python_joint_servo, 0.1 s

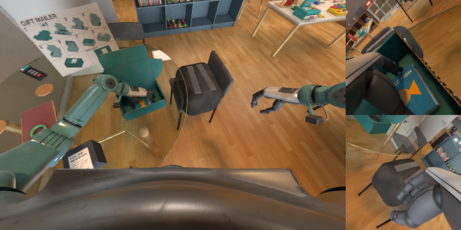R joints -12 65 19 123 77 -64 -13, 400 -363 150, 0 0 -100, 82 57 0, 24, tips 15 27 124, 21 66 125, 4 66 125. L joints 37 31 -34 87 64 -67 -41, 512 166 20, 1 -1 -100, -43 90 -2, 96, tips 15 16 121, 21 -107 124, 4 -110 123. Torso joints 279. Base. Head 0 62. Camera 144 0 564, 47 0 -88, 0 -100 0
right.servo_j([-0.201, 1.140, 0.328, 2.148, 1.342, -1.112, -0.234])
right.gripper.move(0.024)
right.move_thumb(0.015, 0.027, 0.124)
right.move_index(0.021, 0.066, 0.125)
right.move_middle(0.004, 0.066, 0.125)
left.servo_j([0.652, 0.534, -0.592, 1.520, 1.119, -1.164, -0.722])
left.gripper.move(0.096)
left.move_thumb(0.015, 0.016, 0.121)
left.move_index(0.021, -0.107, 0.124)
left.move_middle(0.004, -0.110, 0.123)
torso.move(0.279)
base.move(0.000, 0.000, 0.000)
head.move(-0.001, 1.080)

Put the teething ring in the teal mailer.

right.move_thumb(0.015, 0.028, 0.124)
right.move_index(0.021, 0.067, 0.125)
left.servo_j([0.653, 0.536, -0.592, 1.525, 1.120, -1.168, -0.717])
left.move_thumb(0.015, 0.017, 0.121)
left.move_index(0.021, -0.109, 0.122)
